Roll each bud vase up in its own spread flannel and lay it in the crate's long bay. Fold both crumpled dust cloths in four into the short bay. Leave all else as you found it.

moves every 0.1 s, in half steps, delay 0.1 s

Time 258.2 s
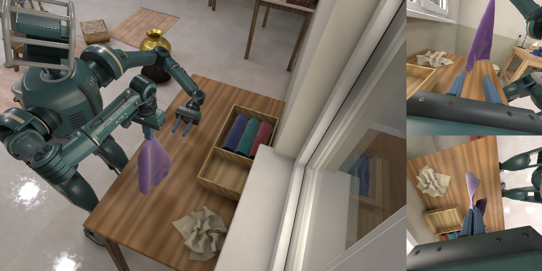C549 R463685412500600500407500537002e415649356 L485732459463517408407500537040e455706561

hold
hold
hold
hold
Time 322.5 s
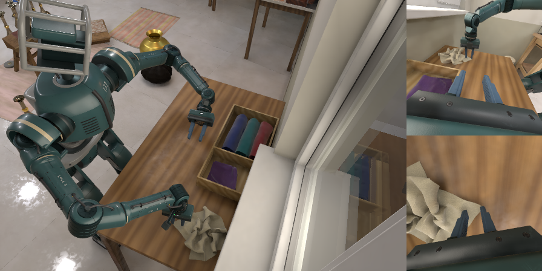C549 R490769374500600500402500521028e428689339 L503731451477531408404507527040e468700557

L490498499494494509500
R502502501 L496500499496498505500
L500500500499500502500
hold
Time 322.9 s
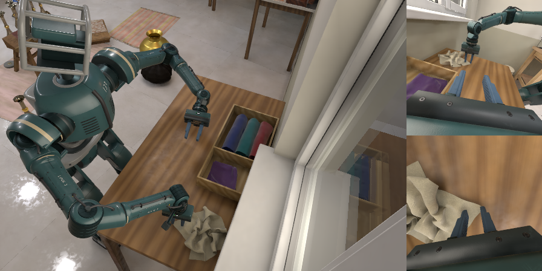C549 R491769374500600500402500521028e429690339 L500730450480524405402500521040e466700559

hold
hold
R500506500
R500512500
R498516499
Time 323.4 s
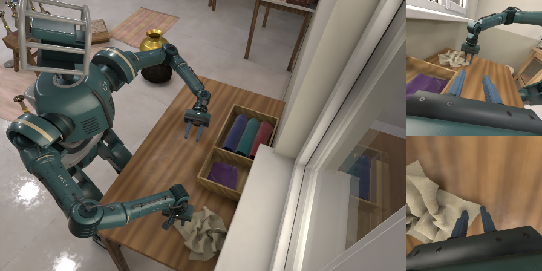C549 R491770374500600500402500520028e429690339 L500730450480524405402500521040e466700559

R500514500
R500512500
hold
hold
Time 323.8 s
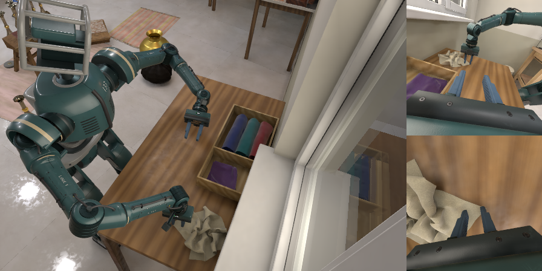C549 R491772374500600500402500520028e429691339 L500730450480524405402500521040e466700559

R498508499
hold
hold
L500500500
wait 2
R498508499502500501494
hold
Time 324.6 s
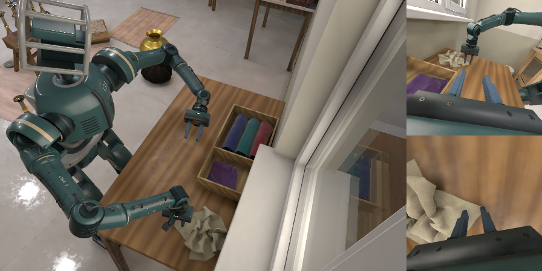C549 R491772374500600500402500520027e429691339 L500730450480524405402500521040e466700559

R498506499
R498506499499500502494
R498508499
R498508499500500500494
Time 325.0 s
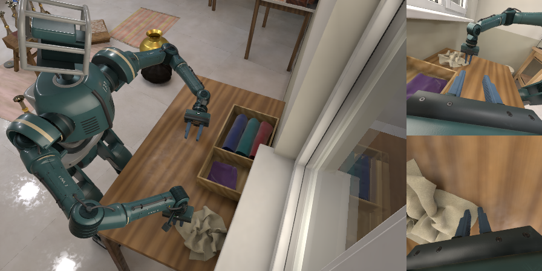C549 R491772374500600500402500520017e429691339 L500730450480524405402500521040e466700559

hold
R498508499499500502496
hold
R498508499500500500497
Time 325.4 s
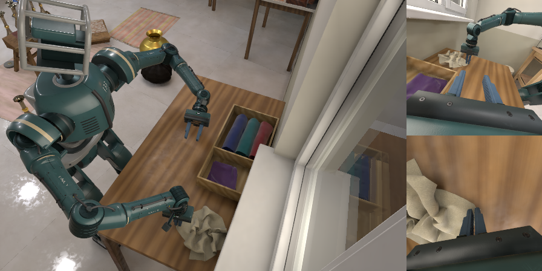C549 R491772374500600500402500520005e429691339 L500730450480524405402500521040e466700559

hold
hold
hold
hold
R498506499
hold
R498508499
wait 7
R498494499
R498488499
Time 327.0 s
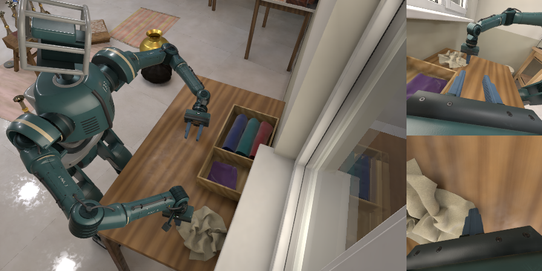C549 R491771374500600500402500520000e428691339 L500730450480524405402500521040e466700559

hold
hold
hold
R504498499500500500536
R509498496
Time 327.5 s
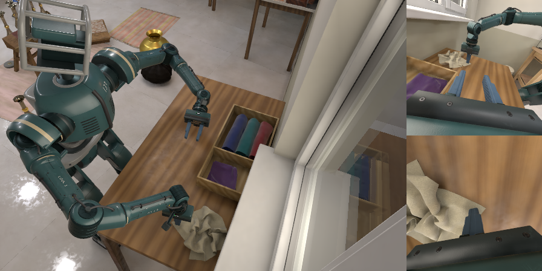C549 R491770374500600500402500520000e428690339 L500730450480524405402500521040e466700559

R513498497
R513500497
R513498499
R511498497
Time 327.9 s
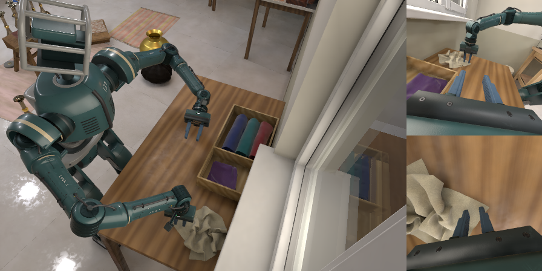C549 R493770373500600500402500520027e429690340 L500730450480524405402500521040e466700559

hold
hold
hold
R499504502500500500503
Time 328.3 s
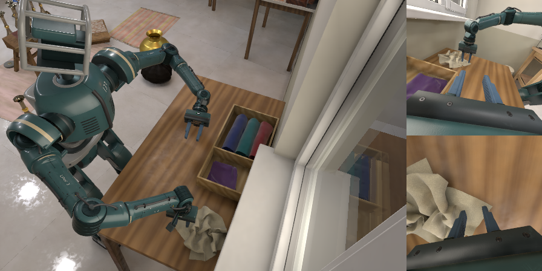C549 R494769373500600500402500520036e430691341 L500730450480524405402500521040e466700559

R498510501
R495516503
R495516503
R497514503
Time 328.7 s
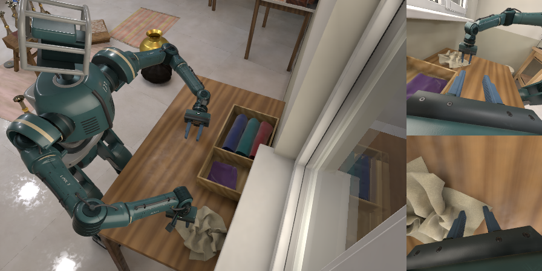C549 R494772373500600500402500520039e430692341 L500730450480524405402500521040e466700559

R497512503
hold
R498510501
R498508501
hold
R498506501
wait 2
R498506501500500500494
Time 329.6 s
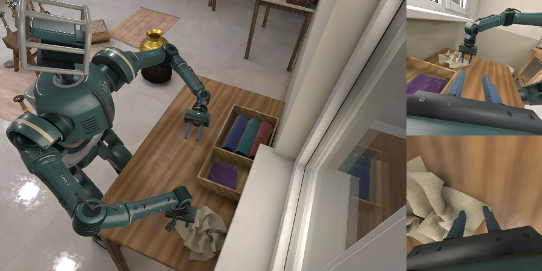C549 R494772374500600500402500520039e430692341 L500730450480524405402500521040e466700559

hold
hold
R500508500500500500494
hold
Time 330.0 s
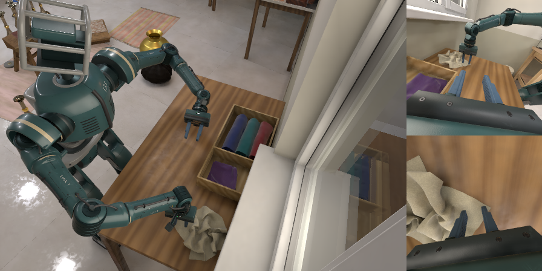C549 R493772374500600500402500520029e430692341 L500730450480524405402500521040e466700559

R500506500500500500494
hold
R501506498500500500494
hold
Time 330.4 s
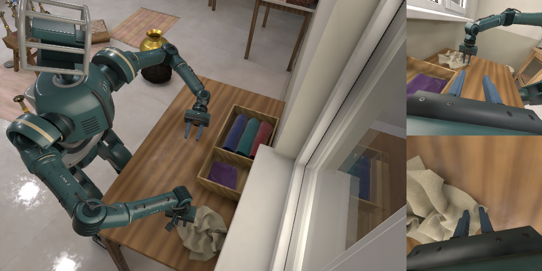C549 R493772374500600500402500520022e430692341 L500730450480524405402500521040e466700559

R500508500500502500494
hold
R500506500500500500497
hold
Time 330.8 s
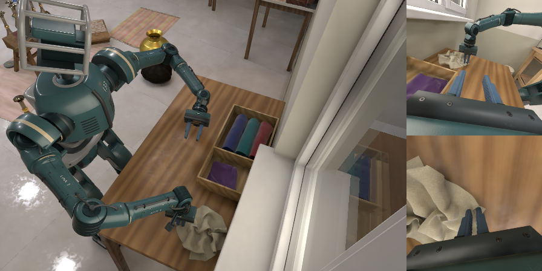C549 R493772374500600500402500521006e430692341 L500730450480524405402500521040e466700559

R501506498500500500497
hold
hold
hold
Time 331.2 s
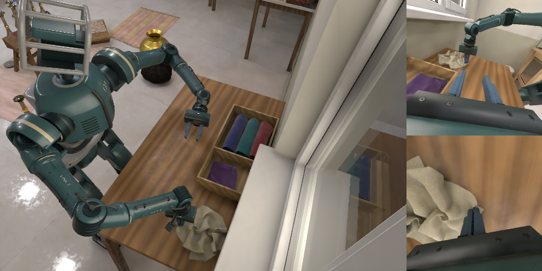C549 R493772374500600501402500520002e430692341 L500730450480524405402500521040e466700559

R500508500
R500508500500500500504
hold
R501506498
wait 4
R498508499
hold
hold
R500506500
hold
hold
R500500500
R500496500
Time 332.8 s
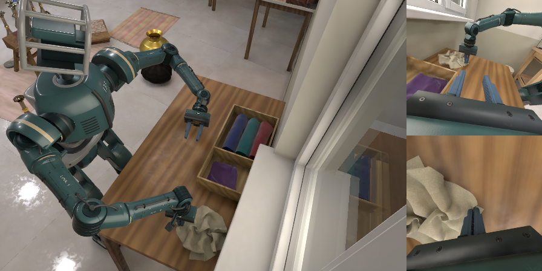C549 R493771374500600501402500521002e430692341 L500730450480524405402500521040e466700559

R501488498
R501478498
R500468500
R498464501500504500500
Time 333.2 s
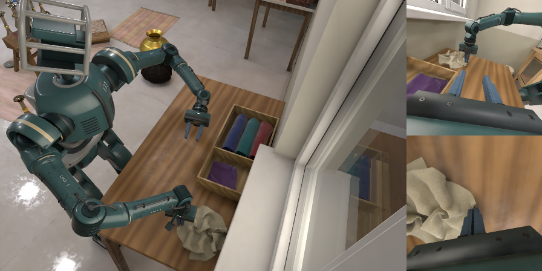C549 R493768374500600501402500520002e429690340 L500730450480524405402500521040e466700559

R497460503500508500500
R496456507500514500500
R494450509500520500500
R491446510498524501500
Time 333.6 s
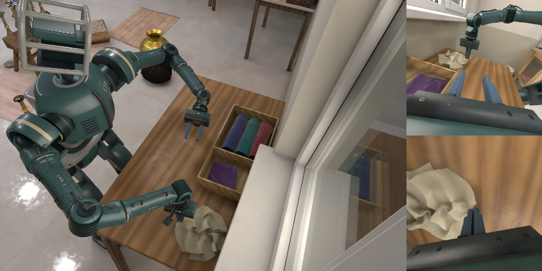C549 R493759375500600500404500528002e428686338 L500730450480524405402500521040e466700559

R491446510499524502500e497466495
R492446512500524500500
R491448512500526500500
R492444512500526500500
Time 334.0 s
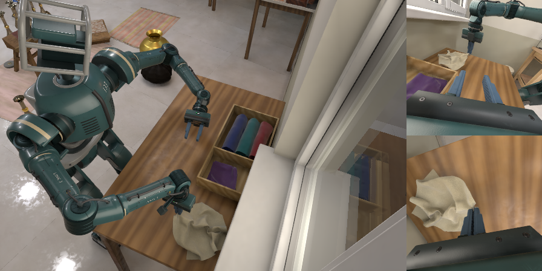C549 R491749377500600500410500543002e428680337 L500730450480524405402500521040e466700559

R493446511500526500500
R491446510500526500500
R491446512500526500500
R491446512499526502500
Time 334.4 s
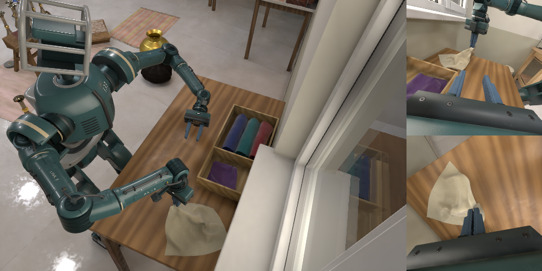C549 R489736379500600500421500561002e426674337 L500730450480524405402500521040e466700559

R490448514499526502500e499468504
R489450518500526500500e497466503
R490454522500526500500
R489456524500528500500
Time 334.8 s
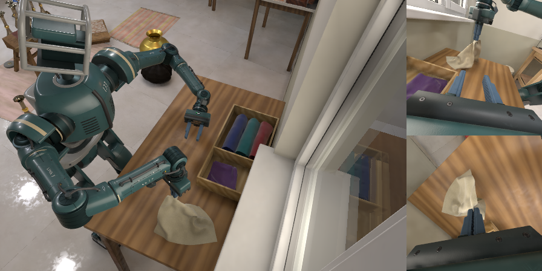C549 R487726382500600500433500574002e426669337 L500730450480524405402500521040e466700559

R489460526500528500500
R486458527500528500500
R486460527500526500500
R489460526500526500500
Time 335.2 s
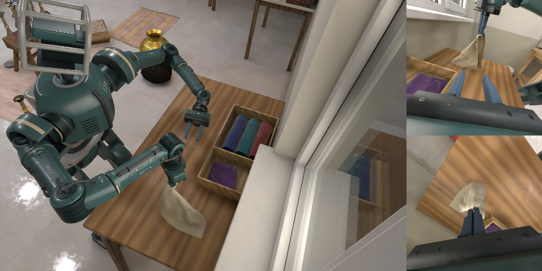C549 R483716388500600499452500587002e427663339 L500730450480524405402500521040e466700559

R489460526500528500500
R488458528500528500500
R486458527500526500500
R487460525500526500500e498466514
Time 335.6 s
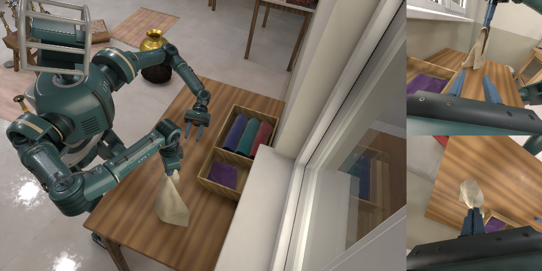C549 R481708393500600499468501595002e427659341 L500730450480524405402500521040e466700559

R487460525500528500500e498468514
R488458528500528500500e500472515
R488460528500526500500e502474517
R486460527500526500500
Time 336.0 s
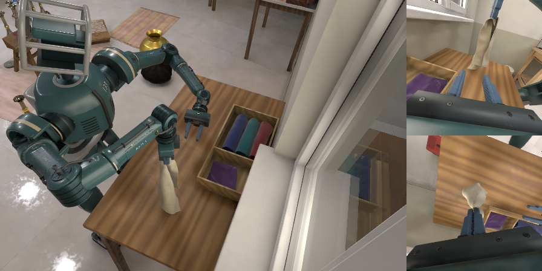C549 R478698400500600499490501599002e427651345 L500730450480524405402500521040e466700559

R486460527500528500500
R489458526500528500500
R489462524500524500500
R490468520500522500500
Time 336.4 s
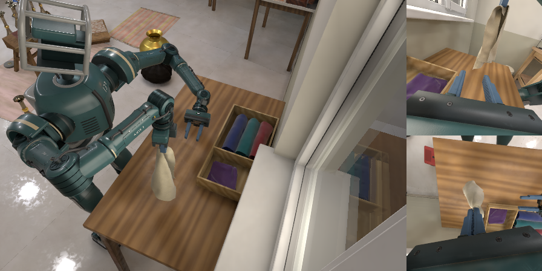C549 R475689406500600499510501599002e427645349 L500730450480524405402500521040e466700559

R492478514502516501500
R495486511502510501500
R498492506
R499496502500502500500
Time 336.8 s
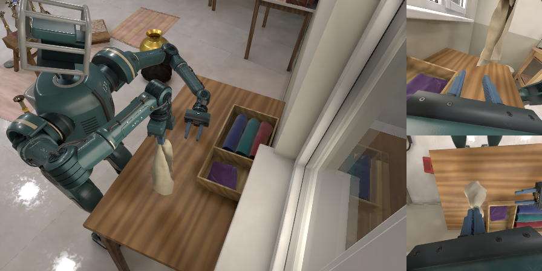C549 R474685409499600500520500598002e427643351 L500730450480524405402500521040e466700559

hold
hold
hold
hold
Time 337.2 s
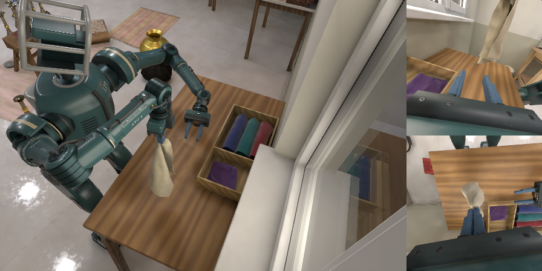C549 R474685409499600500521500598002e427643351 L500730450480524405402500521040e466700559

B495500500
B482501500
B467502500
R495498503499500498500 B458502501
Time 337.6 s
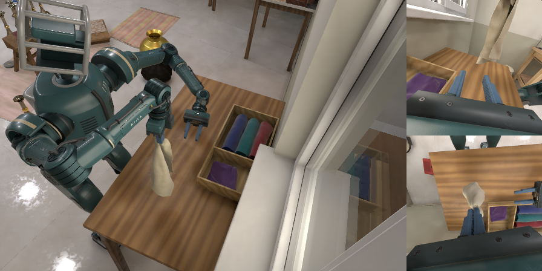C549 R470685410499600500521500598002e421643354 L497731452480524405402500521040e460700562

B461502501
B474501500
R505502497
hold
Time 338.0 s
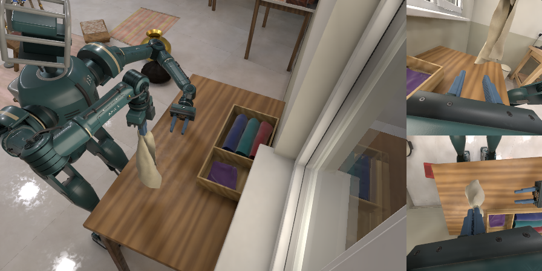C549 R456685417501600499520500598002e410643359 L483730459480524405402500521040e449700567

hold
hold
hold
hold
